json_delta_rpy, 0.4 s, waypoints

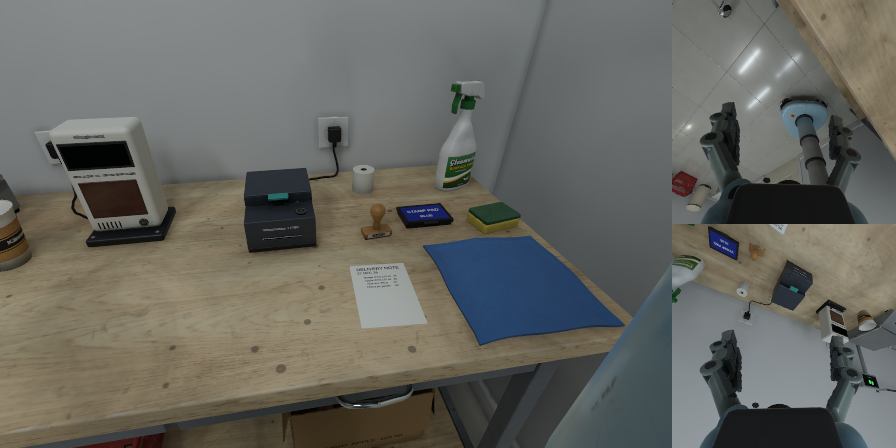R 365 -442 482, 44 -22 -87, 29 95 -10, 104. L 614 241 227, 0 0 -100, 0 -100 0, 104. Camera 122 -72 428, 48 -68 -55, -81 -58 0

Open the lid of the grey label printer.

{"right": {"position": {"x": 59.3, "y": -31.4, "z": -10.0}, "rotation": {"roll": 18.4, "pitch": -8.4, "yaw": -26.5}}, "left": {"position": {"x": -0.4, "y": -0.1, "z": 0.2}}}
